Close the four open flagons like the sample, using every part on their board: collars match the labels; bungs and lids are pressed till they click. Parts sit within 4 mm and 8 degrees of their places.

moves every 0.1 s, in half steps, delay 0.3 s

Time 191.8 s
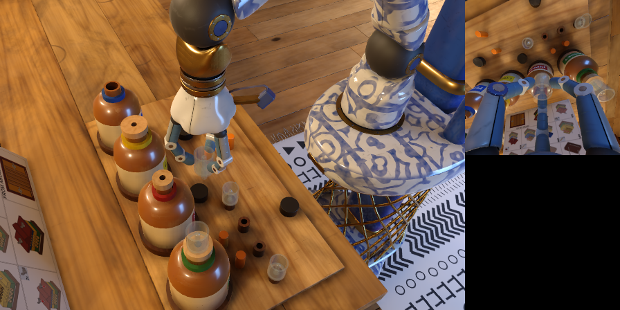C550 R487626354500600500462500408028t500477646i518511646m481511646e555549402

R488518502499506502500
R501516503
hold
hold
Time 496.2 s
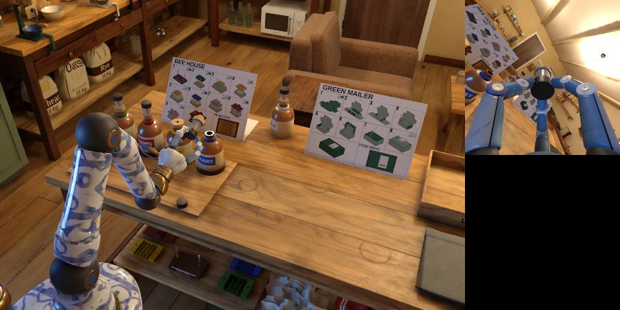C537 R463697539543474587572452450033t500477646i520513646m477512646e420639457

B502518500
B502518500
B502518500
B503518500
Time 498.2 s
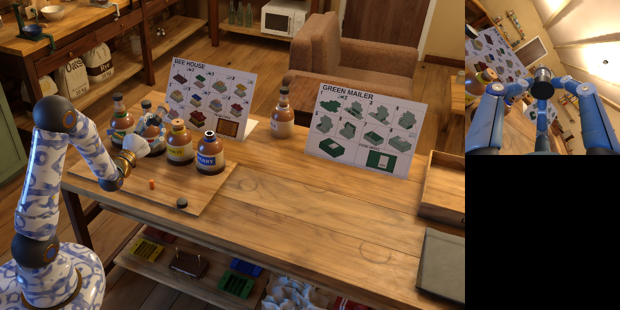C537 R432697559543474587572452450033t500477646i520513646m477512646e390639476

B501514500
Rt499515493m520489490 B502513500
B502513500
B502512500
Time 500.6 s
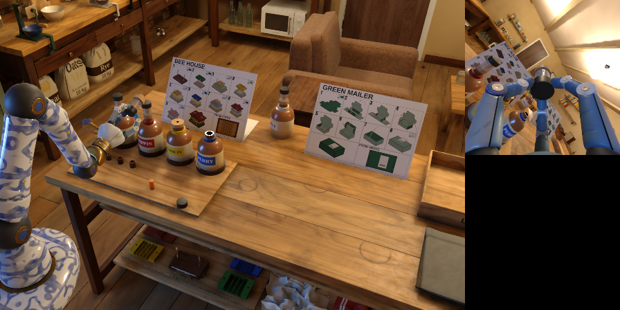C537 R410697574543474587572452450033t500476646i520513645m477512646e368639490

B500503501
B500503501
B500503500
hold
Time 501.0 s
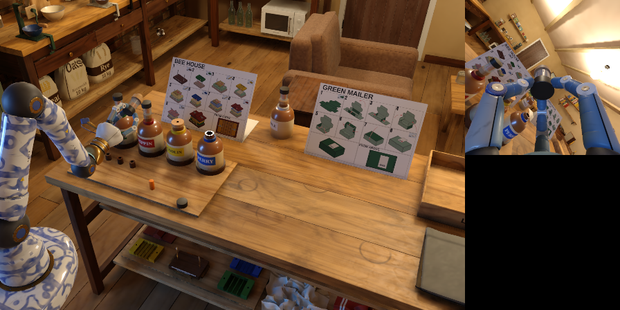C537 R408697574542474587572452450033t500476646i520513645m477512646e366638491

B500502500
hold
hold
hold
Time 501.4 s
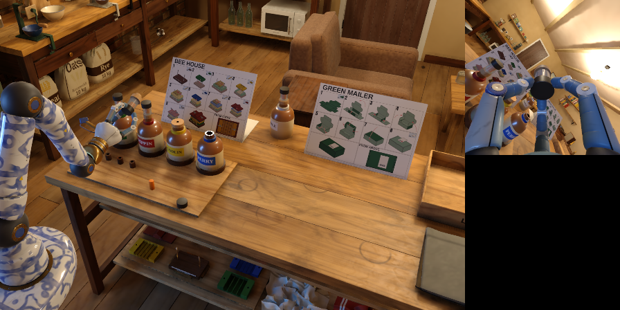C537 R407697575542474587572452450033t500476646i520513645m477512646e365638491

hold
hold
R501518497
R500538496
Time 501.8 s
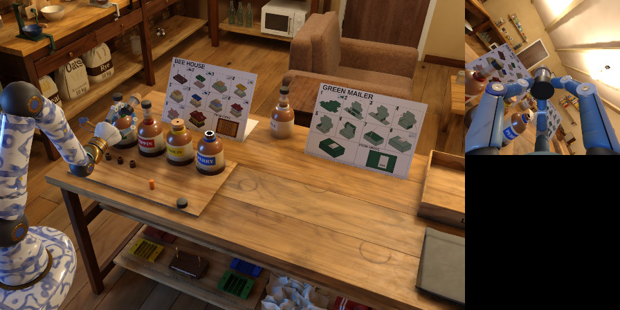C537 R407697575542474587572452450033t500476646i520513645m477512646e365638491

R498556497497500502500
R498568497491500505500
R498574497487500506500
R496578498487500506500
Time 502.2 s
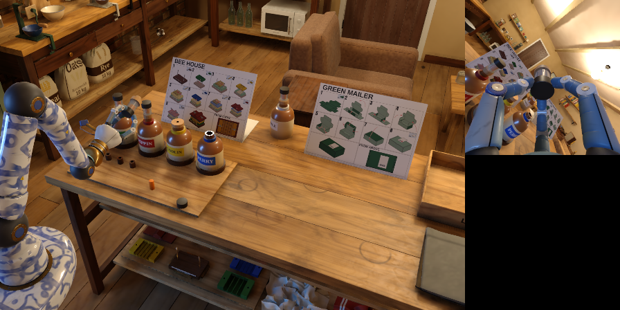C537 R407704575543475587572452451033t500476646i520513645m477512646e368642497

R495578496487500506500
R495578496486502508500
R497578495486502508500
R498578497484500508500
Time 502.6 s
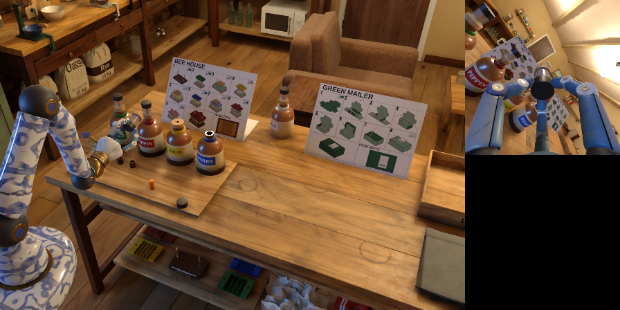C537 R406718575543484589574451455033t500476646i520513645m477512646e372649505

R498578497484500508500
R497578495484500508500
R496580498484500508500
R498578497484500508500
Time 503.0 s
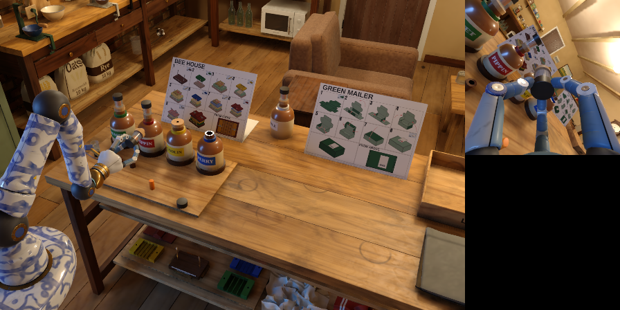C537 R405735575544496590577450460033t500476646i520513645m477512646e375657512

R498572497485500507500
R498564497485500507500
R499550498486500508500
R501536497486500508500
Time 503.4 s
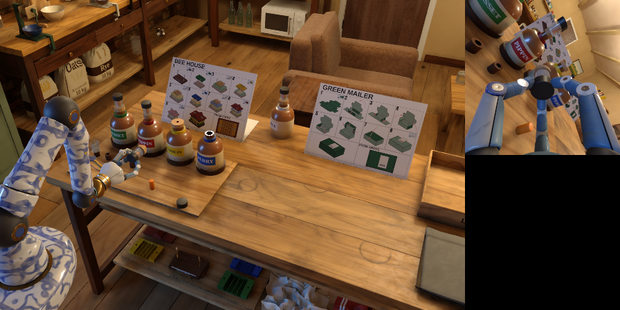C537 R404751574544508589579450465033t500476646i520513645m477512646e378666518

R501526497487500506500
R501520497489500505500
R501512497493500504500
hold
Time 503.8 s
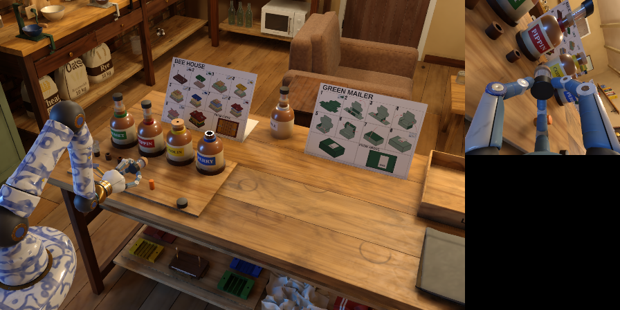C537 R404762574544520588582451471033t500476646i520513645m477512646e379668520

hold
hold
hold
R501502497
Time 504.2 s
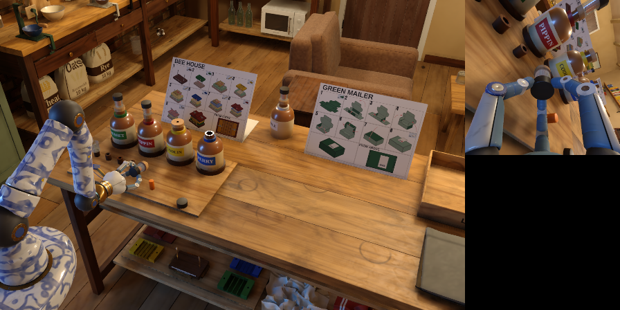C537 R404763574543524587583451472033t500476646i520513645m477512646e379667519

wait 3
R501506497495502503500
R500508500489502505500e484480493
R501506502485500507500e482468485
R501502502484500508500
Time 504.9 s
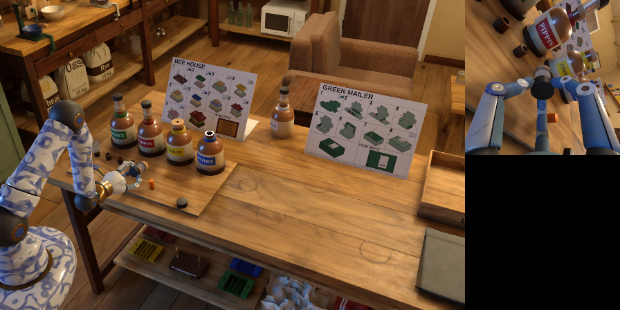C537 R404764574544525586583451472033t500476646i520513645m477512646e379667519

R504496502479500511500
R503490505475500513500
R504484507472500512500
R504482507471500513500
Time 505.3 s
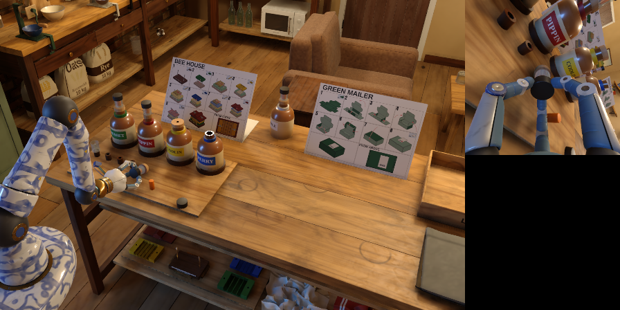C537 R404765575542538582586453478033t500476646i520512645m477512646e375660515

R505482509469500514500
R507482507472500515500
R505488504483500511500
R503496501493500504500
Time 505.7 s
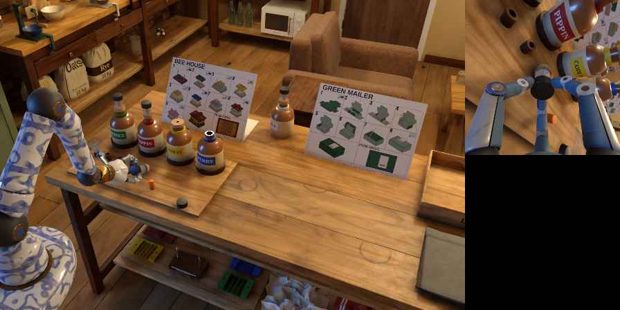C537 R405762577538558572590458487033t500476646i520512645m477512646e371649506

hold
hold
hold
R504494502489498505500
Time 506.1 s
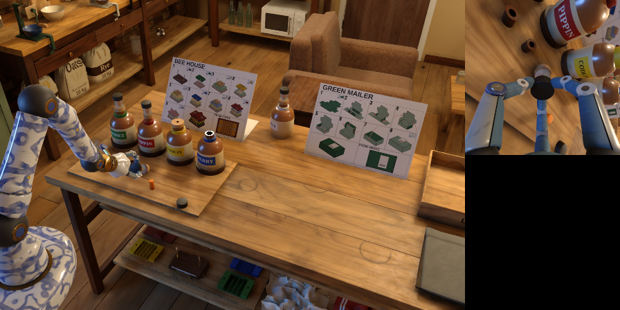C537 R405761578535565567592461490033t500476646i520512645m477512646e369646503

R507488507479498511500
R509486511475500513500
R510486513475500513500
R508488514473500514500
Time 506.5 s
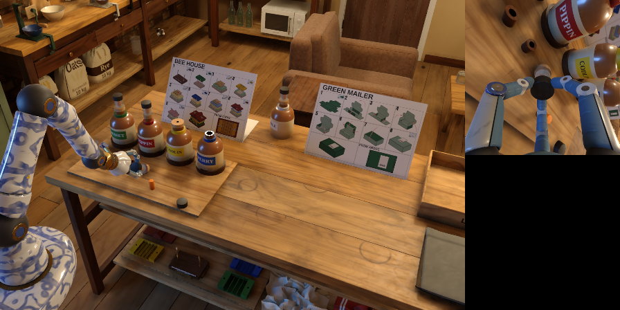C537 R406760579532571562593464494033t500476646i520512645m477512646e369645501

R509488511472500512500
R508490514474500511500
R508492514475500513500
R509494515475500513500
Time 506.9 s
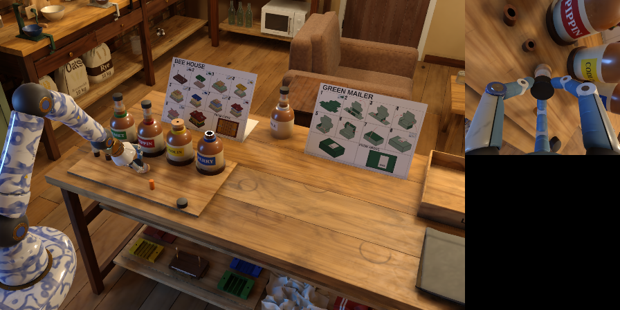C537 R408757581525584547596472500033t500476646i520512645m477512646e366645501

R508496514474500511500
R505498509484500508500
hold
R502500496
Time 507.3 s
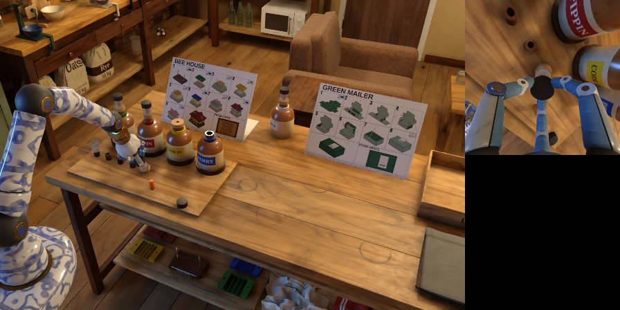C537 R409756585517594531598481504033t500476646i520512645m477512646e367649507

hold
hold
hold
R506498506489500505500
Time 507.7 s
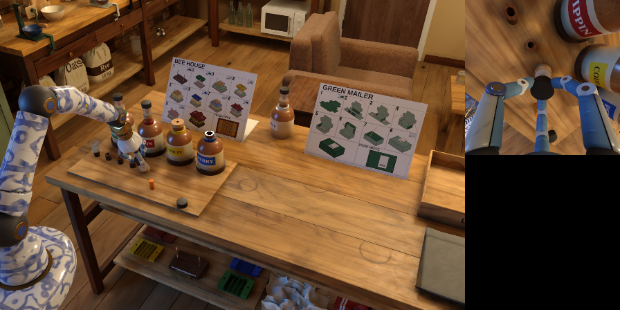C537 R409756585516595528598482504033t500476646i520512645m477512646e367650508

R509496515477500512500
R513498520471500513500
R513500520471500513500
R511502517473500514500
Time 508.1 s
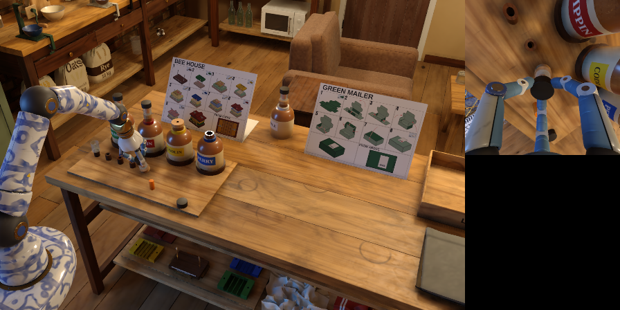C537 R410755586512597521599487506033t500476646i520512645m477512646e368653511

R508504514477500512500
R507504507484500508500
R504504502491500505500
hold
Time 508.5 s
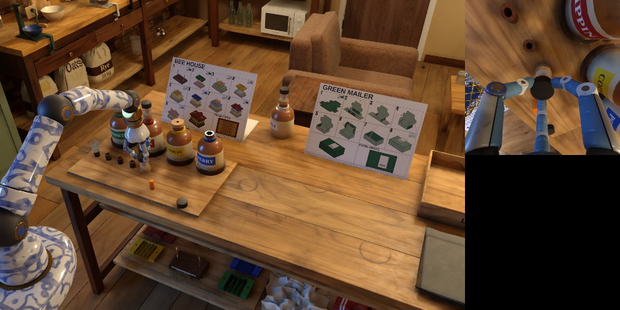C537 R412755590503600501600497507033t500476646i520512645m477512646e373666521

hold
R502502499
hold
hold
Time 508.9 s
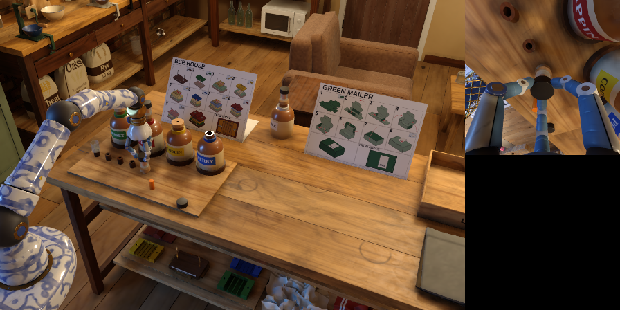C537 R412756591500600497600500507033t500476646i520512645m477512646e375670523

hold
R501496497
R501494497
R501490497
R501490497t499515494i482488491m522490490
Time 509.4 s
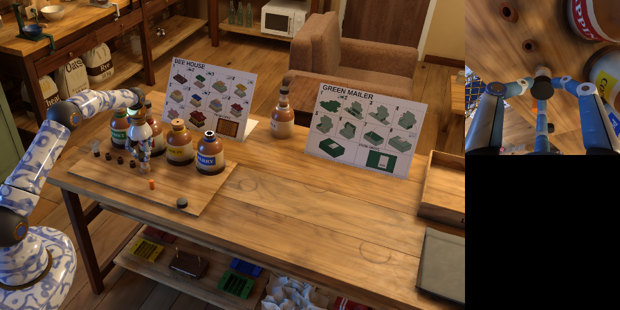C537 R412756591500600497600500507033t500476646i520512645m477512646e375670523

R501488497
R500488496
R500486496
R501484497
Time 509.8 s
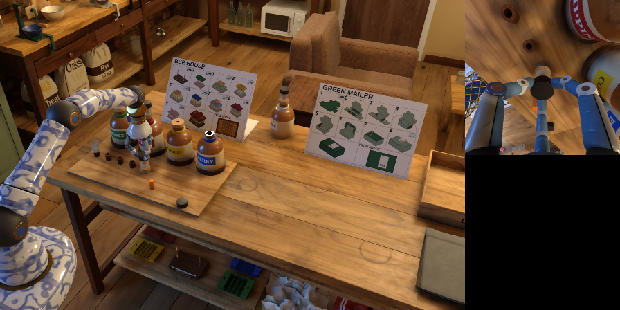C537 R412754591500600497600500507033t500476646i520512645m477512646e375670522

R502482496
R502482496
R501478497t499515494i480489490m520488490
R501474497
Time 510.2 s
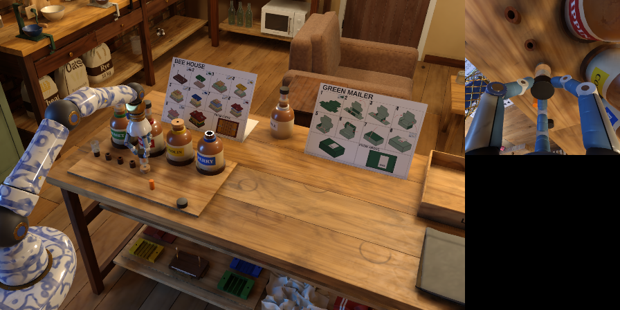C537 R412750591500600497600500507033t500476646i521512646m478513646e375668522

R501482497
hold
hold
hold
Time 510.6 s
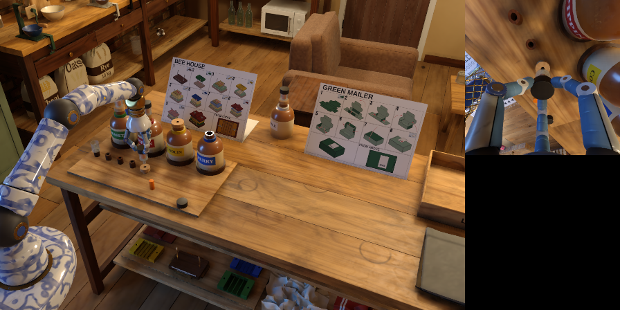C537 R412745591500600497600500507033t500476646i520512646m477512646e374667521

hold
R500498496
R501494494500498500500
R501488494500488500500
R501486494500478500500
R501484494500472500500
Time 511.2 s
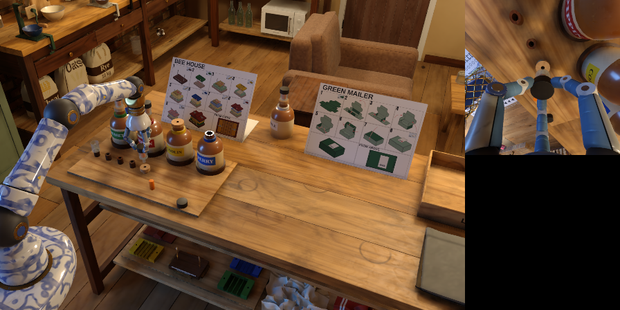C537 R412745591500600497600500508033t500476646i520512646m477512646e374667521

R501482494501470502500
R501478494501470502500
R502476492502470499500
R502476492502468499500
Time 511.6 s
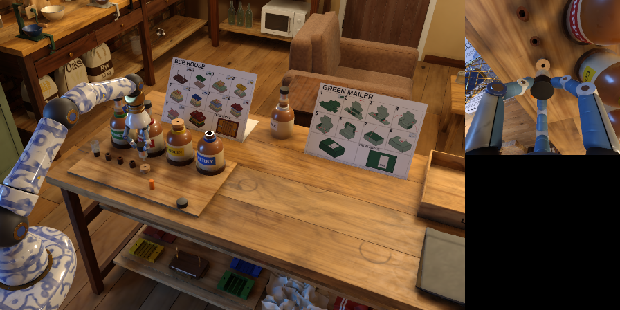C537 R412742590501600497597500523033t500476646i520512646m477512646e375666520

R502474492501466502500
R505474492501466502500
R504474491500466500500
R503474489500464500500
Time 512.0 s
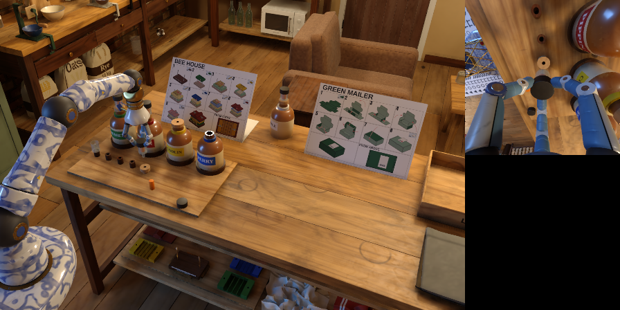C537 R412737590501600498589500545033t500476646i520512646m477512646e375663518

R503474489500464500500
R504476488501464502500
R503476486501464502500
R505476485500462500500
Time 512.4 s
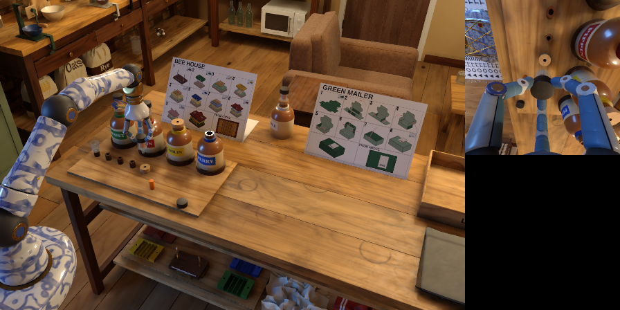C537 R413731588501600498574500567033t500476646i520512646m477512646e376661515

R505476485500462500500
R505476485500462500500
R506478482500462500500
R507478481502462499500
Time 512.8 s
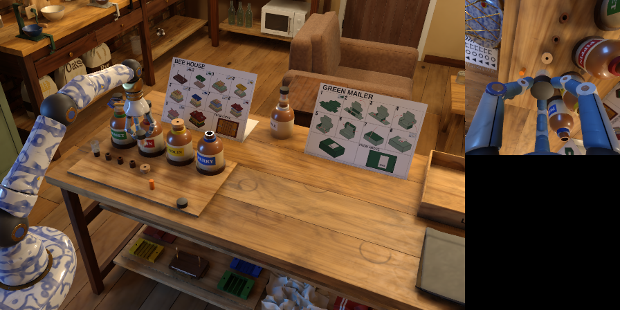C537 R414725586501600499554500584033t500476646i520512646m477512646e377659513

R506480480502462499500
R506480480500462500500
R508480479500462500500
R508482479500462500500t499515493i480490490m520488490
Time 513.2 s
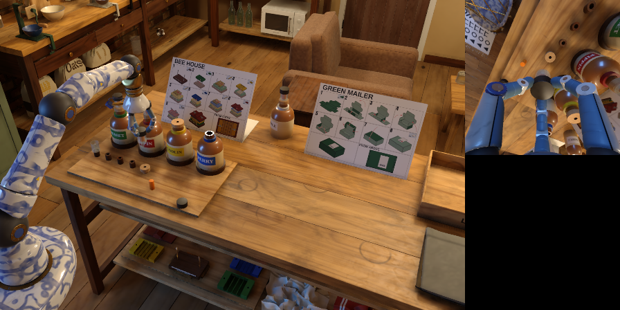C537 R415721583501600500528500596033t500476646i520512646m477512646e378655509

R507482477500464500500
R507482477500464500500
R508482479500464500500
R510482478500464500500
